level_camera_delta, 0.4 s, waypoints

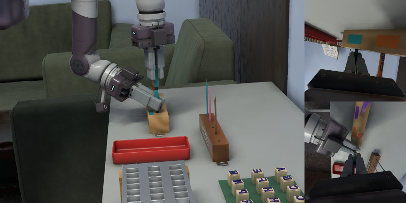R -11 321 1213, 0 100 0, 92 0 40, 12. L -10 397 1212, 82 43 -37, 41 0 91, 9. Base. Camera 466, -2 31 95, 100 6 0

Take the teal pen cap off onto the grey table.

R499453499500500500489 L500501500500500500491 B500500500
